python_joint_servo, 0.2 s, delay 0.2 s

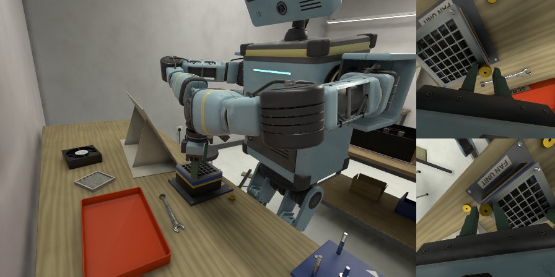R joints 102 32 -112 133 76 -74 -57, 276 -112 90, 0 0 -100, 34 94 0, 30. L joints 96 15 -101 105 -98 79 60, 365 8 92, 0 0 -100, 52 86 0, 30. Torso joints 505. Base. Camera 621 542 432, -45 -82 -34, -89 46 8
right.servo_j([1.774, 0.560, -1.953, 2.319, 1.324, -1.287, -1.003])
right.gripper.move(0.030)
left.servo_j([1.669, 0.260, -1.767, 1.835, -1.712, 1.384, 1.051])
left.gripper.move(0.030)
torso.move(0.505)
base.move(0.000, 0.000, 0.000)

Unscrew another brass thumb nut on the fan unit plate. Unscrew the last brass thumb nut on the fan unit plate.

right.servo_j([1.713, 0.575, -1.887, 2.320, 1.307, -1.350, -0.175])
left.servo_j([1.704, 0.258, -1.801, 1.842, -1.691, 1.345, 0.219])
